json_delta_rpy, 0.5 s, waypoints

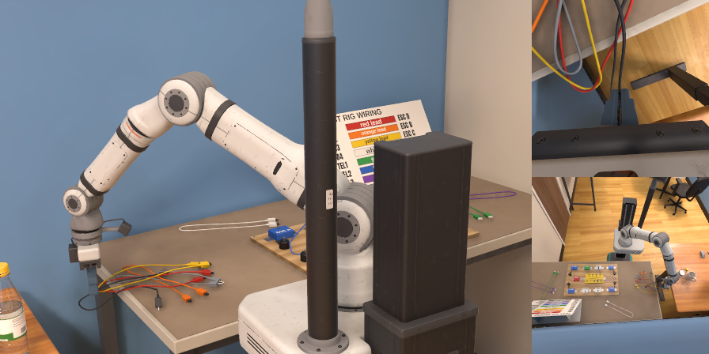R 536 402 837, 0 0 -100, -97 24 0, 3. Base. Camera -1044 737 1576, 85 -43 -29, -46 -89 -3

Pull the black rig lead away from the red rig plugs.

{"arm": {"position": {"x": 1.3, "y": -36.5, "z": 71.7}, "grip": 0.04}}
